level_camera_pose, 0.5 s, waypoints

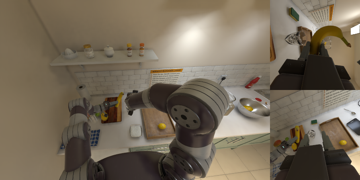R 8 470 443, 8 62 78, 99 2 -11, 46. L -183 701 558, 82 22 53, 38 -90 -21, 36. Base. Head -6 43. Camera 1870, 0 68 73, 100 0 0
R502617361508562578599502489046 L454675390582522553538410479036 B500500500 E500500

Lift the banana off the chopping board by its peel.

R476616362513579560598499479046 L477665371587484546495403477026
